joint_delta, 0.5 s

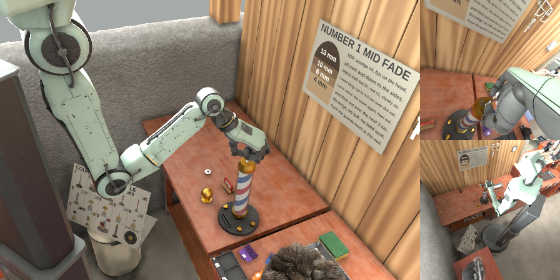R joints 31 2 123 -19 -89 32, 467 -291 1082, 10 0 -100, 37 -93 4, 11, tips 22 35 128, 23 78 131, 8 53 90, -13 48 80. Torso joints 832. Base. Camera -323 -575 1836, 68 37 -64, 51 -86 5

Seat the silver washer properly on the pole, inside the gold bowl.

R487500479491519511497t500502500i500497499m500500497r500500498 B500500500
